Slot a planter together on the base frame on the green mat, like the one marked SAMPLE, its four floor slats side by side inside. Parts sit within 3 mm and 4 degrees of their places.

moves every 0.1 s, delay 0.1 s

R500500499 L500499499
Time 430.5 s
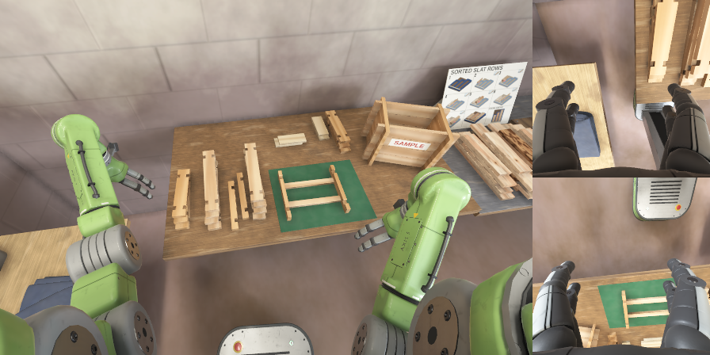C554 R582662314500600500400500494126t518426647i518574647m482574647r482426647e549625249 L389662353500600500600500506126t518574647i518426647m482426647r482574647e424614286 E497554

Lt500502499i500498499m500498499r500502499
Lt500510495i500490495m500490495r500510495
R501499499 Lt500519488i500480489m500480489r500520489
Lt500523483i500475484m500475484r500525484
Lt500518485i500480486m500480486r500520486
hold
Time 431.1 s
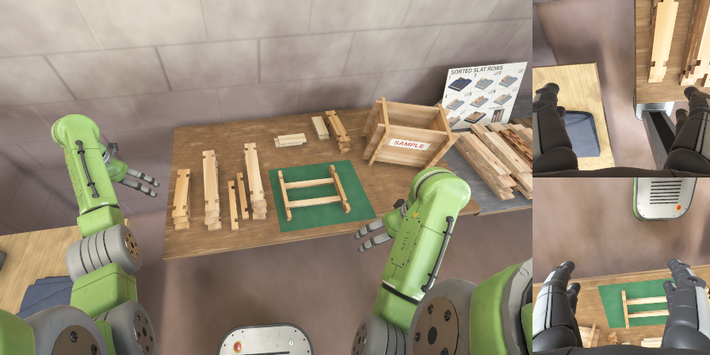C554 R582662314500600500400500494126t518426647i518574647m482574647r482426647e549625249 L389662353500600500600500506126t518598631i518402633m482402633r482598633e424614286 E497554

hold
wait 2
Rt500498499i500503499m500503499r500497499 L501499499
Rt500490495i500510495m500510495r500490495
Rt500481488i500520489m500520489r500480489
Rt500476483i500524484m500524484r500476484
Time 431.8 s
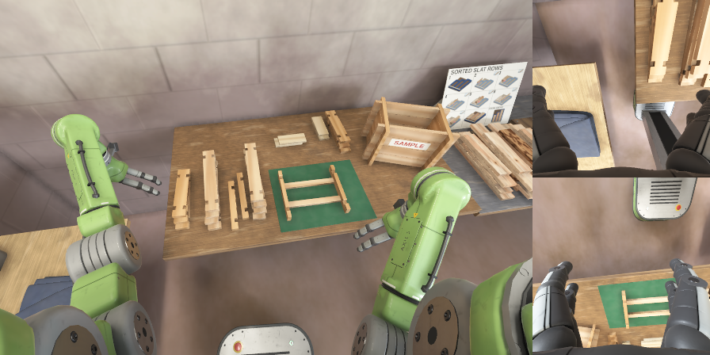C554 R582662314500600500400500494126t518417642i518582643m482582643r482418643e549625249 L389662353500600500600500506126t518601627i518398629m482398629r482602629e424614286 E497554

Rt500482485i500520486m500520486r500480486
hold
hold
hold
R502500499500499499500 Li500501500m500501500r500499500
R509499498499497496500t500506505i500493504m500493504r500507504 L502499499501503500500t500494505i500507504m500507504r500493504
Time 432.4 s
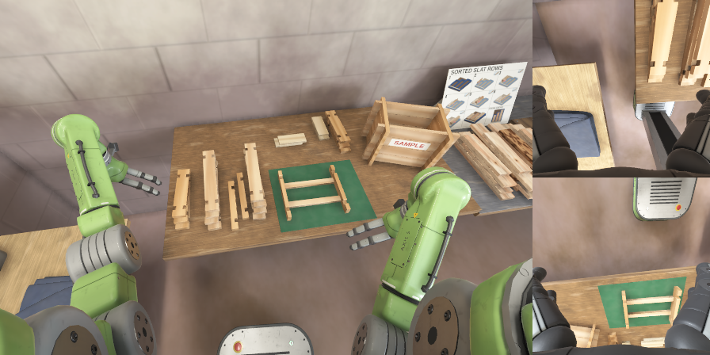C554 R582662314500600500400500494126t518399627i518602629m482602629r482398629e549625249 L389662353500600500600500506126t518601627i518398629m482398629r482602629e424614286 E497554

R519498498498493490500t500512510i500487508m500487508r500513508e500497502 L504499500501506500500t500488510i500513508m500513508r500487508
R536494498496486482500t500512510e501497503 L506500501501511501500i500513508m500513508r500487508
R550489498494481474500t500512509i500488507m500488507r500512507e501499502 L508499502502516501500t500488509i500512508m500512508r500488508
R557481500492478469500t500502502i500496503m500496503r500504503 L510500502503519501500t500488509i500511508m500511508r500489508
R557473504490476467500t500509505i500488506m500488506r500512506 L511499503503520502500t500489508i500512508m500512508r500488508
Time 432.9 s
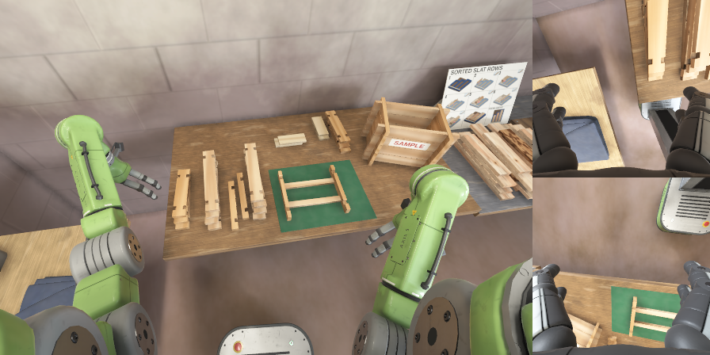C554 R596659313524597497406522475126t518412638i518589637m482589637r482411637e550624250 L391662354499600502600501491126t518589637i518412638m482412638r482588638e426616285 E497554

R554465508488477467500t500501501i500499501m500499501r500501501 L511499503502520502500t500489507i500512507m500512507r500488507
R550460510487477467500t500502501i500497502m500497502r500503502 L510499503502520502500t500490503i500514504m500514504r500486504
R544454514487478466500t500513505i500479508m500479508r500521508 L510498502502520502500t500490502i500513502m500513502r500487502
R537449518486479466500t500501500i500500501m500500501r500500501 L511499502502520502500i500511501m500511501r500489501
R530445522486480467500t500505502i500492503m500492503r500508503 L511499501502520502500i500511500m500511500r500489500
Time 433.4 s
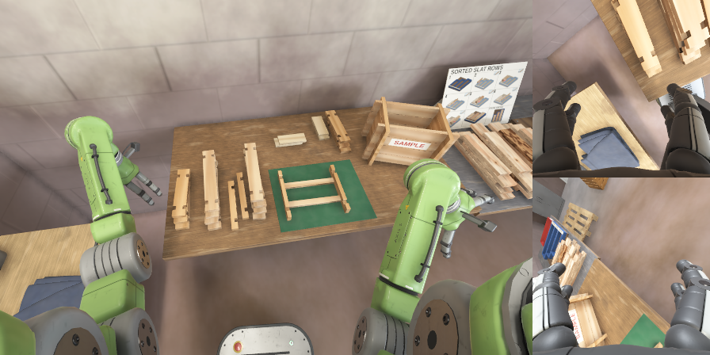C554 R626638319577563500454557432126t518422643i518575645m482575645r482425645e550626252 L396662356497600507588506453121t518570647i518433647m482433647r482567647e429620283 E497554

R523443524485481467500t500497500i500506498m500506498r500494498 L510499501503520502500t500497500i500512500m500512500r500488500
R515442526485481467500t500497500i500505498m500505498r500495498 L510499502503520502500t500493500i500511500m500511500r500489500
R507441529485482467500 L511499502502520502500t500490500i500512500m500512500r500488500
R499442531485483467500 L511498501502519503500t500490500i500512500m500512500r500488500
R492443533485484467500t500499499i500502499m500502499r500498499 L510497501502519503500t500491500i500512500m500512500r500488500
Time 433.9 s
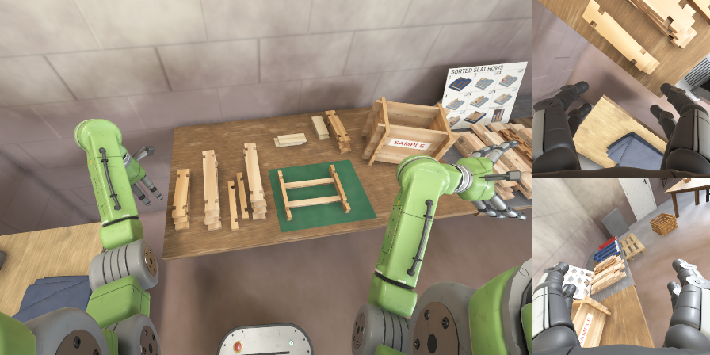C554 R636607333597515519510545411126t518418643i518581643m482581643r482419643e551627255 L402661357497599512565512425095t518560647i518449647m482449647r482551647e432623281 E497554

R484446534485484468500 L511498501502520503500t500491500i500510500m500510500r500490500
R477450535485485468500 L511498501502520503500t500491500i500505500m500505500r500495500
R470453536485485468500 L510498500502520504500t500490500i500504500m500504500r500496500
R465457536485486468500 L510497500502520504500t500490500i500502500m500502500r500498500
R459463536485486468500 L511497500502519504500t500499499i500506499m500506499r500494499
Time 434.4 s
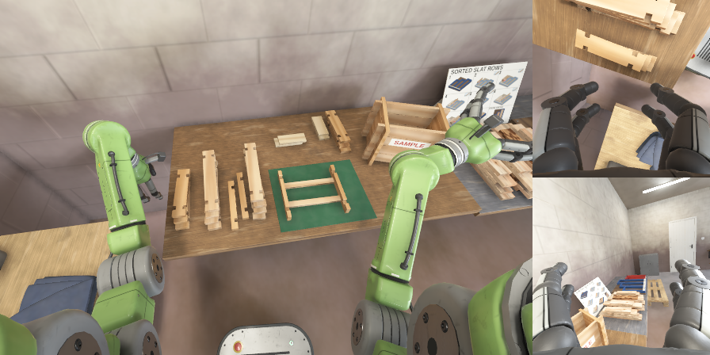C554 R626582351587475543546507411126t518418642i518582642m482582642r482418642e551628256 L407660358495598517537517409071t518547647i518460647m482460647r482540647e434625279 E497554

R454468536485486468500e500500501 L511497500502519504500t500487498i500523495m500523495r500477495e504508498
R449475534485486468500 L510497500502520504500t500497500i500499500m500499500r500501500
R446481533485486468500 L510497500502520504500t500497500i500494501m500494501r500506501
R443488532485486468500 L510496500502519504500
R441495530485486468500 L511497499502519505500
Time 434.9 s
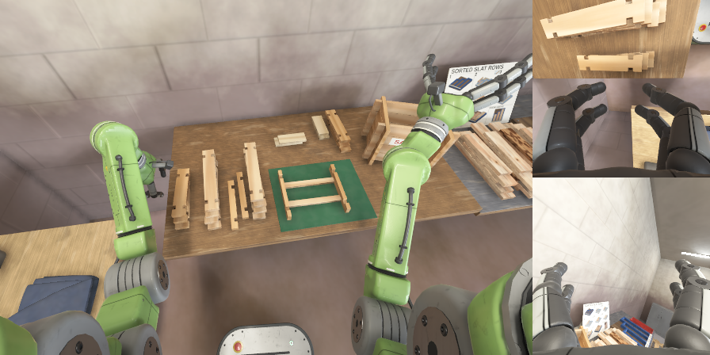C554 R598565372548450572553451430126t518418642i518582642m482582642r482418642e551626258 L413658359495597523498523403058t518538647i518465646m482465646r482535646e437628277 E497554

R440503528484487468500 L511497499502520505500
R440509525484487468500 L511497499502520505500
R441518522484486468500 L510496499502519505500
R442524519484486467500 L510496499502519505500
R445532515483486467500e500494503 L510496499502519505500
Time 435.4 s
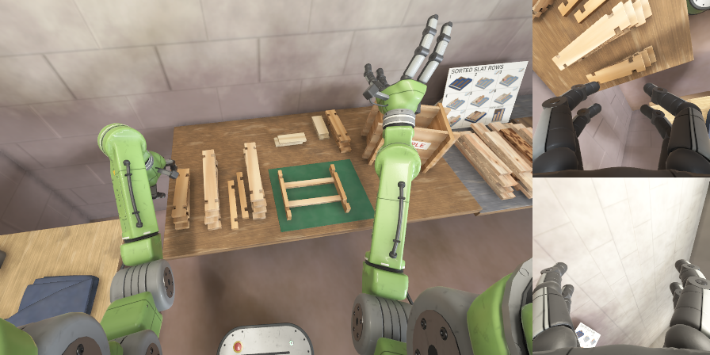C554 R567569386503458591526413459126t518418642i518582642m482582642r482418642e550624259 L418657359495596528463524410061t518539646i518461647m482461647r482539647e440630274 E497554

R447538512483487467500e499491503 L511496499502519506500
R452545507482487467500e499491503 L511496498502519506500
R457550503482487466500e499492504 L510496498502519506500e503507496
R464555498481487465500 L510495498502519506500e503506497
R470559493480487465500 L510495498502519506500e503505496
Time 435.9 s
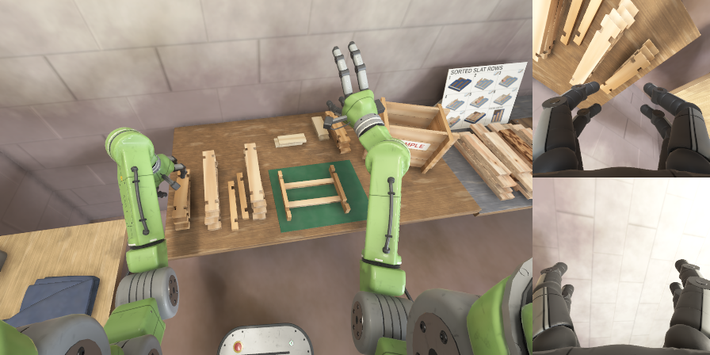C554 R541593391468496595475404488126t518418642i518582642m482582642r482418642e550621260 L423656359495594533432521430061t518539646i518461647m482461647r482539647e442633272 E497554

R480560488480487465500 L510495498502519507500e503503496
R488560484480487465500 L510496498502519507500e503504495
R497558480480487465500 L510495497502519507500e503504495
R505555476480487465500 L511494497503519507500e503504495
R513550472480487465500e499496507 L511495497503519507500e503504495
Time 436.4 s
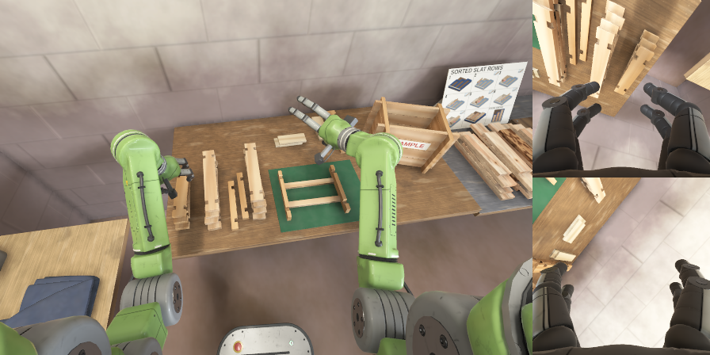C554 R533626384463550579423436504126t518418642i518582642m482582642r482418642e549618261 L429654359496592538410513458061t518539646i518461647m482461647r482539647e444635269 E497554

R519546470480488465500 L510495497502518507500e503504497
R525538469480488466500e498500509 L509494497502518507500e501501500
R527531469481489469500 L509495497502517507500
R524520475485491476500 L507496498502513505500
R517512483489494485500 L504497498501508504500
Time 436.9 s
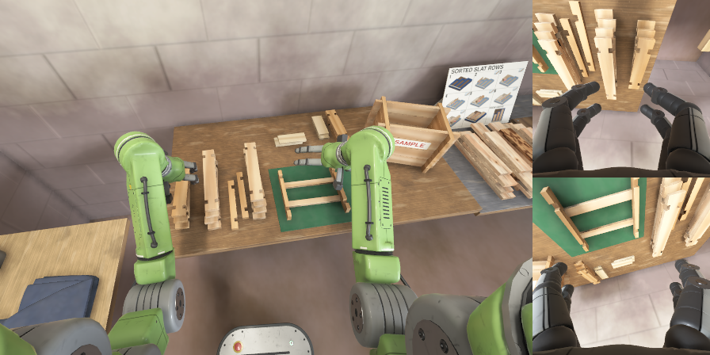C554 R544646369487584553401486499126t518418642i518582642m482582642r482418642e548617263 L433650358497590543401503486061t518539646i518461647m482461647r482539647e445636267 E497554

R508504491494498492500
hold
hold
hold
hold
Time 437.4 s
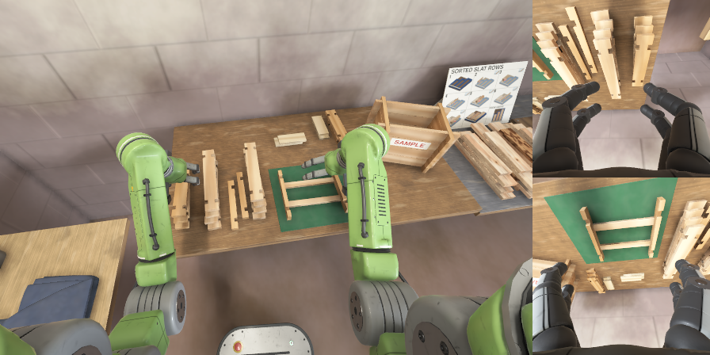C554 R549649365498590544400501494126t518418642i518582642m482582642r482418642e548616264 L434650358497590544400500494061t518539646i518461647m482461647r482539647e445636267 E497554

hold
L501499498
R500499498 L501498498
hold
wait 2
B501499501
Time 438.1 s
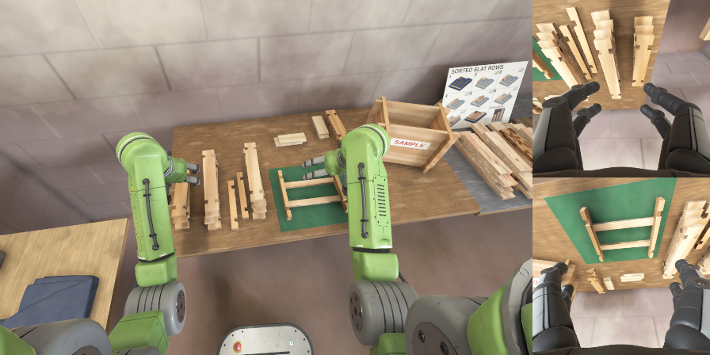C554 R549649365498590543400500494126t518418642i518582642m482582642r482418642e548616264 L434650358497590543400500493061t518539646i518461647m482461647r482539647e445636267 E497554

B504494503
B508487507
B513480511
B518474515
B523468519
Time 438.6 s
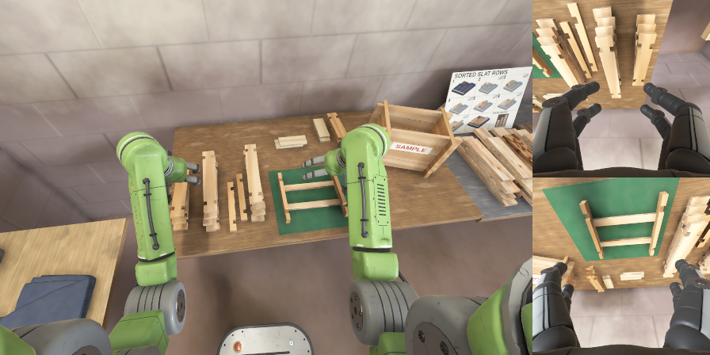C554 R549649365498590544400501494126t518418642i518582642m482582642r482418642e549616265 L435649358497590544400500493061t518539646i518461647m482461647r482539647e447636268 E497554

B527462522
B530457525
B533453528
B536449531
B539446532
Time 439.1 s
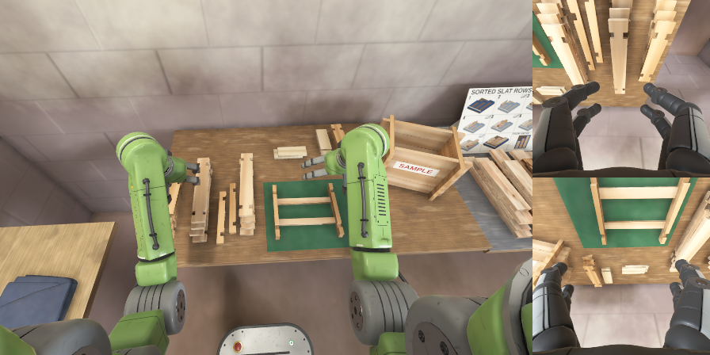C554 R549649365498590544400501494126t518418642i518582642m482582642r482418642e549616264 L435650358497590544400500493061t518539646i518461647m482461647r482539647e446636268 E497554

B541443534
B542441535
B543439536
B544438536
B544439536
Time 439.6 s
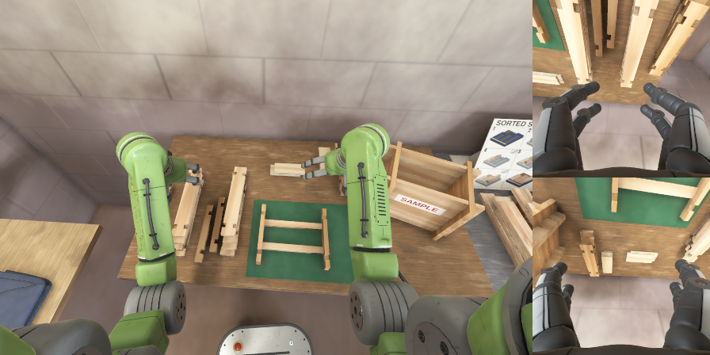C554 R549649365498590543400500494126t518418642i518582642m482582642r482418642e545616261 L434650358497590544400500493061t518539646i518461647m482461647r482539647e443636266 E497554

B543441535
B541443534
B539445533
B537448531
B534452528
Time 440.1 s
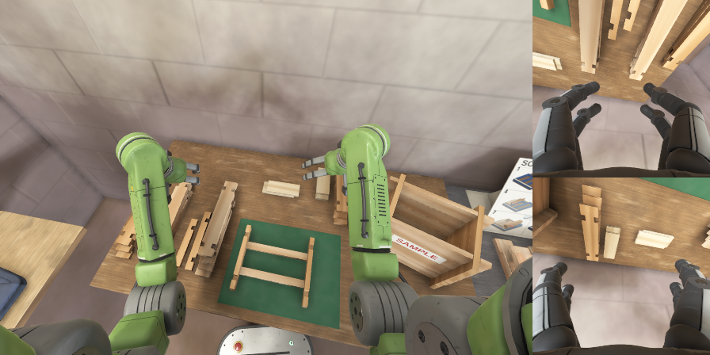C554 R548649364498590543400500494126t518418642i518582642m482582642r482418642e545616261 L434649357497590543400500493061t518539646i518461647m482461647r482539647e443636265 E497554

B530456526
B527461523
B523467520
B519473516
L497500498 B514479512
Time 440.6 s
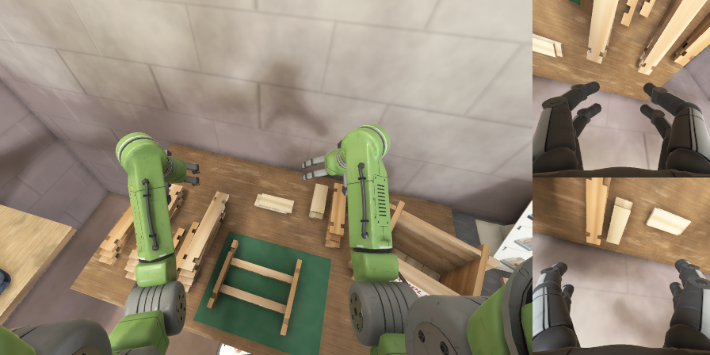C554 R548649364498590543400500494126t518418642i518582642m482582642r482418642e546616261 L434649357497590543400500493061t518539646i518461647m482461647r482539647e443636265 E497554

B510486508
B505493504
hold
hold
hold
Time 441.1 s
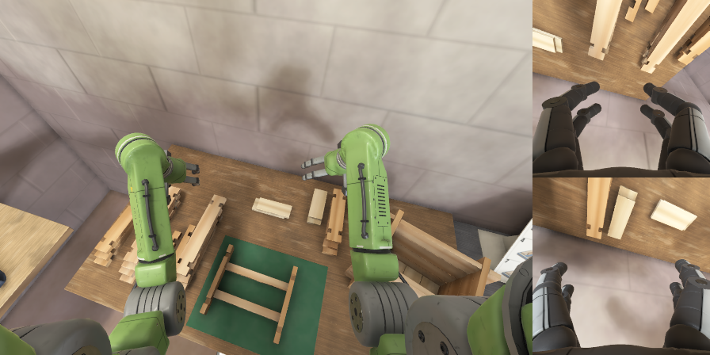C554 R548649364498590544400500494126t518418642i518582642m482582642r482418642e548616263 L434649357497590544400500493061t518539646i518461647m482461647r482539647e445636266 E497554

hold
hold
hold
E510504
E531512
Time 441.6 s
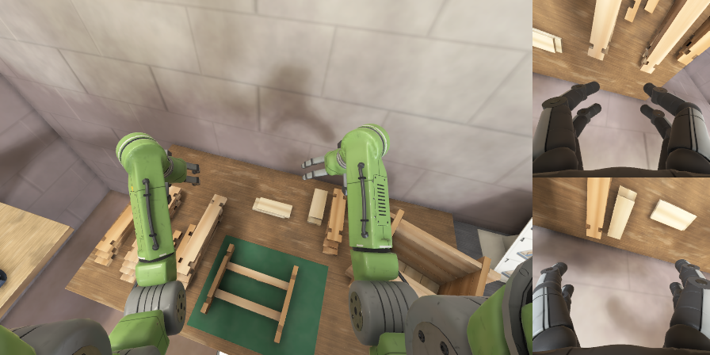C554 R549649364498590543400500495126t518418642i518582642m482582642r482418642e548616263 L435650358497590543400500494061t518539646i518461647m482461647r482539647e445636267 E497554

E555522
E565526
E554521
hold
hold
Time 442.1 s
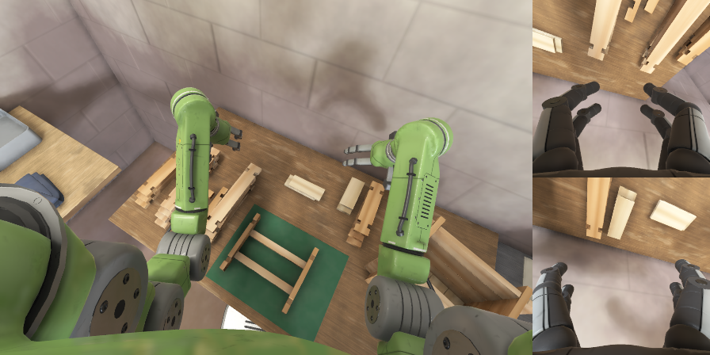C560 R582647348510590542402500521126t518418642i518582642m482582642r482418642e555614251 L470648372509590543402500520061t518539646i518461647m482461647r482539647e457634282 E512560

hold
hold
hold
hold
R500503499499497500500 L493505500498502501500
R501509500497492501500 L486513501495504501500
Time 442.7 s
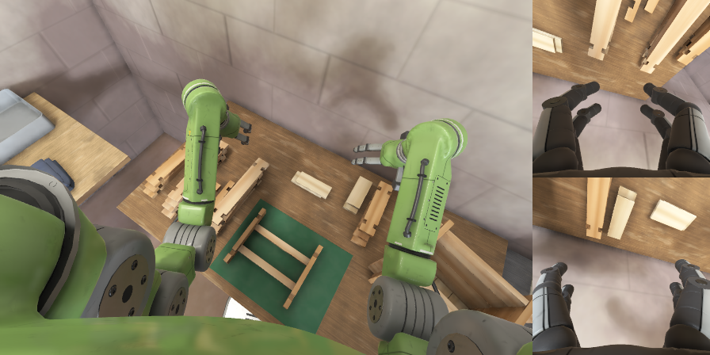C560 R584647347510590542402500522126t518418642i518582642m482582642r482418642e555614250 L472648372509590542402500522061t518539646i518461647m482461647r482539647e457634282 E513560

R502517501495485501500 L474524504490507502500
R503524502493480501500 L465533506487510504500
R504527502491477500500 L459538507485512506500
R503528503491476499500 L458540507485513506500
R503528502491476498500 L458539507485513507500
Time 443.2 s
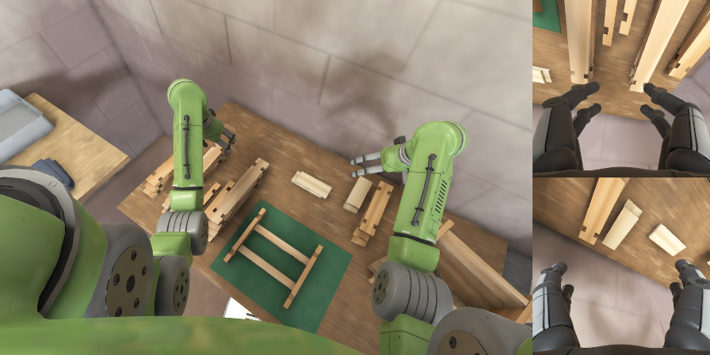C560 R585658348497595532400500490126t518418642i518582642m482582642r482418642e559614256 L456663375508597521407500538062t518539646i518461647m482461647r482539647e453633289 E513560

R503528502491476498500 L460538506486512508500
R503528502491475497500 L468534504489509507500
R503528502492475496500 L477529502493506505500
R502529501492476495500 L488520500497504503500
R502528501493476495500 L496511499
